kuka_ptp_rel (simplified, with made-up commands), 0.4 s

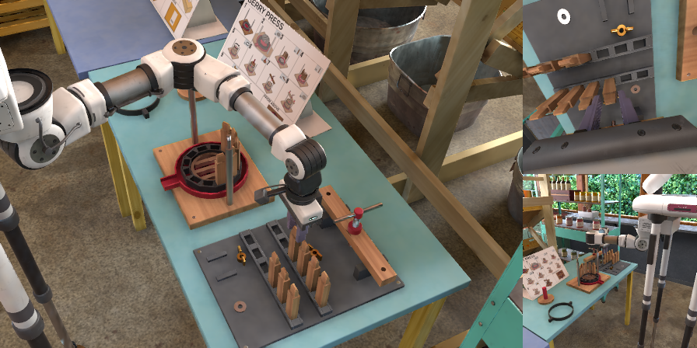R joints -22 90 95 98 91 85 104, 708 -236 115, 0 0 -100, 0 100 0, 30. Torso joints 684. Base. Camera 276 -909 1135, 31 61 -73, 91 -42 3

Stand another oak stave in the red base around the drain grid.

PTP_REL {A1 -0.20, A2 -0.37, A3 0.10, A4 -0.09, A5 0.04, A6 -0.41, A7 0.29}
GRIP(0.2)
